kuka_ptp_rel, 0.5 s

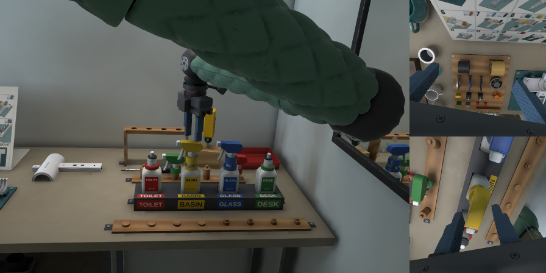R joints 39 58 -52 108 64 -90 90, 691 -383 1030, 0 0 -100, -75 -66 0, 42. L joints 35 66 -37 99 71 -94 22, 716 569 1107, 0 0 -100, 0 -100 0, 110. Torso joints 930. Base. Camera -257 -467 1383, 93 5 -35, 8 -99 7

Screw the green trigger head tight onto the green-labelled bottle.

R: PTP_REL {A1 5.04, A2 1.69, A3 -6.42, A4 0.12, A5 2.17, A6 2.25, A7 -58.13}
